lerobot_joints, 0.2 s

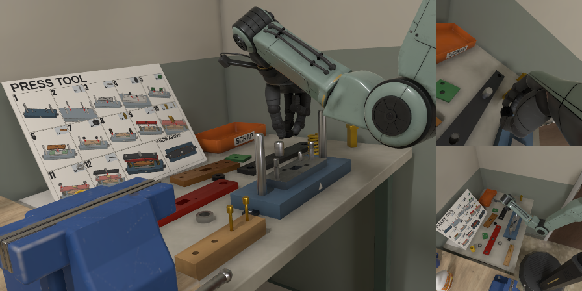R joints -38 17 103 -40 -110 65, 552 218 96, 0 -1 -100, 72 -70 1, 20, tips 20 35 148, 31 74 150, 8 76 149, -13 51 67. Torso joints 688. Base. Camera -389 382 306, 97 0 -24, -2 -100 -8
{"j1.pos": -38.4, "j2.pos": 17.4, "j3.pos": 102.8, "j4.pos": -40.0, "j5.pos": -109.6, "j6.pos": 64.8, "grip.pos": 18, "thumb_x.pos": 19.7, "thumb_y.pos": 35.0, "thumb_z.pos": 148.2, "index_x.pos": 30.8, "index_y.pos": 73.6, "index_z.pos": 149.8, "middle_x.pos": 7.8, "middle_y.pos": 75.5, "middle_z.pos": 149.4, "ring_x.pos": -13.4, "ring_y.pos": 51.3, "ring_z.pos": 67.3, "t1.pos": 687.8, "forward.pos": 0.0, "left.pos": 0.0, "turn_left.pos": 0.0}

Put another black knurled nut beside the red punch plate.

{"j1.pos": -43.8, "j2.pos": 19.6, "j3.pos": 99.4, "j4.pos": -39.8, "j5.pos": -110.6, "j6.pos": 68.6, "grip.pos": 5, "thumb_x.pos": 20.6, "thumb_y.pos": 45.6, "thumb_z.pos": 145.5, "index_x.pos": 29.8, "index_y.pos": 68.9, "index_z.pos": 148.7, "middle_x.pos": 7.7, "middle_y.pos": 70.9, "middle_z.pos": 147.5, "ring_x.pos": -13.3, "ring_y.pos": 50.5, "ring_z.pos": 67.9, "t1.pos": 687.8, "forward.pos": -0.1, "left.pos": 0.0, "turn_left.pos": 0.0}
